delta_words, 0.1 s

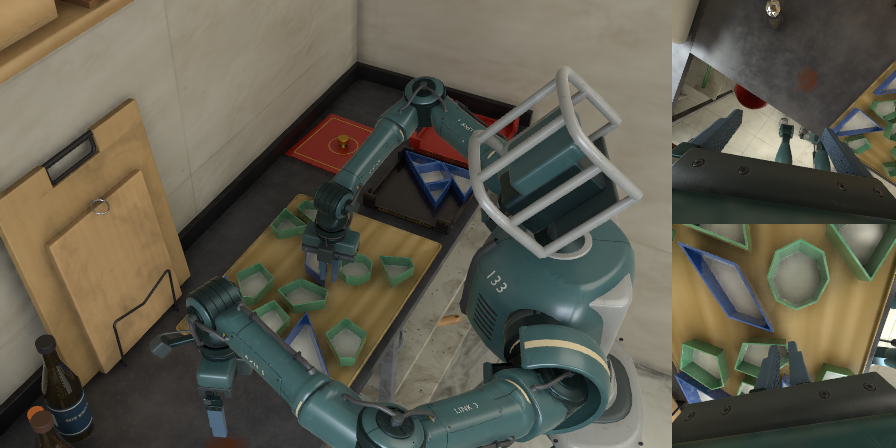R -18 1229 1220, -5 100 2, 96 5 -29, 13. L -168 1029 758, 0 100 0, 12 0 99, 110. Base. Camera 1301, 0 66 75, 100 0 0

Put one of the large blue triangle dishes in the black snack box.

R left 8 near 60 ccw 12 tipleft 1 L right 0
